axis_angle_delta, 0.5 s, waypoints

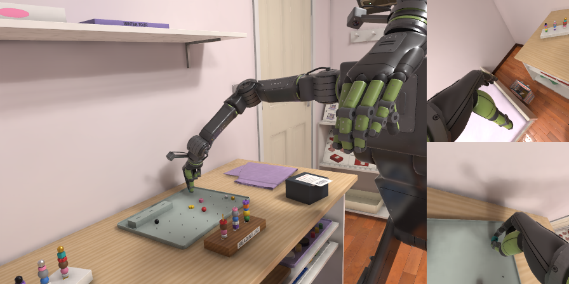R 362 -642 36, 0 0 -100, -20 -98 0, 2, tips 15 35 125, 16 59 127, 7 44 65, -9 41 58, -21 41 53. L 509 227 403, 0 0 -100, -100 0 0, 96, tips 15 12 123, 21 -106 124, 4 -106 125, -13 -107 122, -28 -104 102. Base. Camera 934 502 511, -51 -83 -22, -84 53 -7

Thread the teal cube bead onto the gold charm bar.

right position: 2.5 9.1 4.0; rotation: 0.01 0.00 1.00 9.3; gripper: 0.0; thumb: 0.1 1.1 -0.3; index: 0.2 -1.0 -0.3; middle: 0.0 0.1 -0.1; ring: 0.0 0.0 0.0; little: 0.0 0.0 0.0
left position: 0.0 0.1 0.0
base: 0.0 0.0 0.1
